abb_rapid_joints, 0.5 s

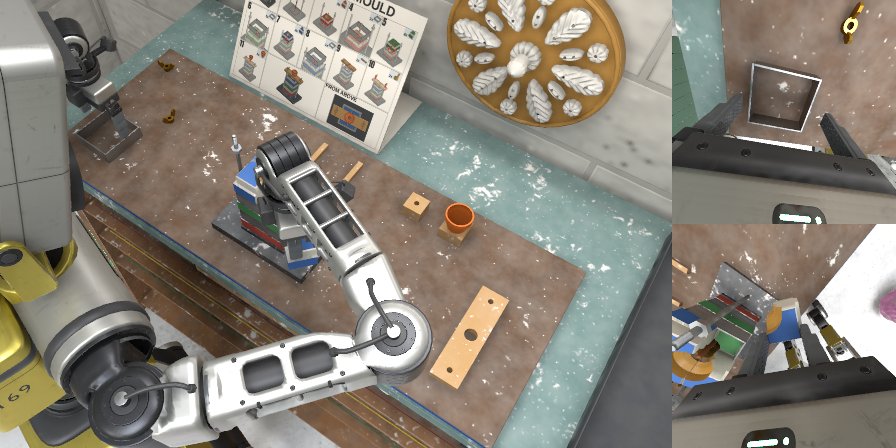R joints 97 29 -87 112 -82 94 109, 370 -65 1036, 1 0 -100, -43 -90 -1, 44. L joints 118 109 -121 117 -100 90 25, 269 475 928, 0 0 -100, 24 -97 0, 110. Torso joints 435. Base. Camera 96 -516 1893, 34 42 -84, 78 -62 0
T_ROB_R: MoveAbsJ [96.9,29.0,-86.7,112.4,-82.2,93.6,109.0], vmax, fine, tool0;
T_ROB_R: g_MoveTo 44.1;
T_ROB_L: MoveAbsJ [117.7,109.0,-121.4,117.2,-99.9,89.8,24.8], vmax, fine, tool0;
T_ROB_L: g_MoveTo 109.8;
Set_torso [435.4];
Set_base [0.0,0.0,0.0];

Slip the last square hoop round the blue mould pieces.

T_ROB_R: MoveAbsJ [100.5,11.3,-81.3,94.7,-78.7,99.8,70.6], vmax, fine, tool0;
T_ROB_R: g_MoveTo 32.2;
T_ROB_L: MoveAbsJ [117.8,109.1,-121.3,117.4,-99.9,89.9,24.9], vmax, fine, tool0;
